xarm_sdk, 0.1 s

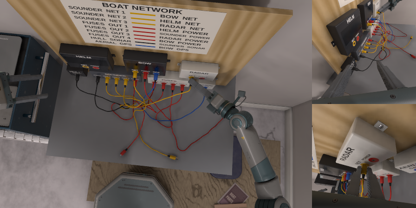R 730 -234 215, 61 72 -33, 0 -41 -91, 16. L 630 379 265, 37 -72 -58, -89 -45 0, 74. Base. Camera 394 -110 1271, 21 2 -98, 11 -99 0
right.set_servo_cartesian([729.8, -233.6, 215.2, -109.6, -14.3, -35.3])
right.set_gripper_position(110)
left.set_servo_cartesian([630.5, 379.1, 264.9, 179.6, -54.2, -62.7])
left.set_gripper_position(493)
base.move(0.0, 0.0, 0.0)

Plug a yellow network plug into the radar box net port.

right.set_servo_cartesian([727.5, -233.8, 214.6, -109.7, -14.2, -35.2])
right.set_gripper_position(204)
left.set_servo_cartesian([630.3, 379.0, 264.9, 179.6, -54.2, -62.7])
